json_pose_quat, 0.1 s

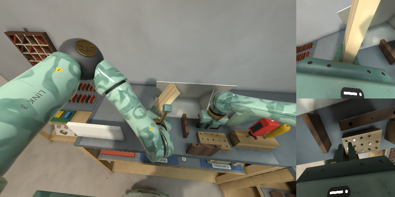R 441 -273 108, 0 -1 -100, -1 -100 1, 17. L 441 -4 232, 92 3 -40, -20 -83 -52, 18. Base. Head 5 46. Camera 131 6 624, 70 6 -72, 8 -100 0
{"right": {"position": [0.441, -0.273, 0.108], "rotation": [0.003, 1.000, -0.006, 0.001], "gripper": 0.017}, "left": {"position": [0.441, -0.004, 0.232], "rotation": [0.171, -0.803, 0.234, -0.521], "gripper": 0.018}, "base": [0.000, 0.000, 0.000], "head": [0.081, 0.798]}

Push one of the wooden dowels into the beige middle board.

{"right": {"position": [0.441, -0.272, 0.108]}, "left": {"position": [0.439, -0.006, 0.220], "rotation": [0.237, -0.753, 0.303, -0.533], "gripper": 0.000}}
